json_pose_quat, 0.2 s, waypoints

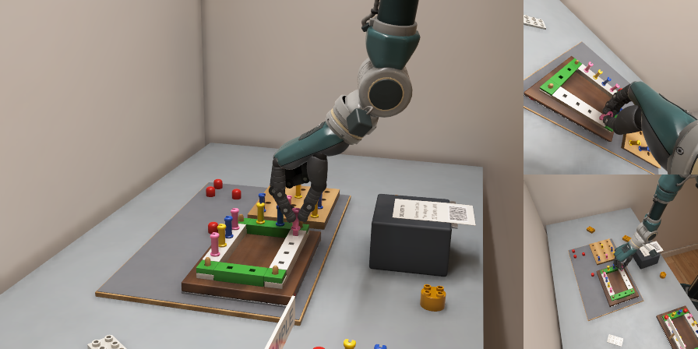R 223 -582 78, 0 -5 -100, 59 -81 4, 0, tips 15 39 124, 23 54 125, 6 53 125, -10 43 56, -22 41 51. Base. Camera 829 74 443, -60 -73 -33, -77 64 0
{"arm": {"position": [0.223, -0.582, 0.078], "rotation": [0.025, 0.950, 0.310, -0.007], "gripper": 0.000, "thumb": [0.015, 0.039, 0.124], "index": [0.023, 0.054, 0.125], "middle": [0.006, 0.053, 0.125], "ring": [-0.010, 0.043, 0.056], "little": [-0.022, 0.041, 0.051]}, "base": [0.000, 0.000, 0.000]}

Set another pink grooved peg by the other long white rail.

{"arm": {"position": [0.223, -0.582, 0.072], "thumb": [0.016, 0.046, 0.122], "index": [0.023, 0.050, 0.123], "middle": [0.006, 0.050, 0.123], "ring": [-0.010, 0.042, 0.056], "little": [-0.022, 0.042, 0.051]}}
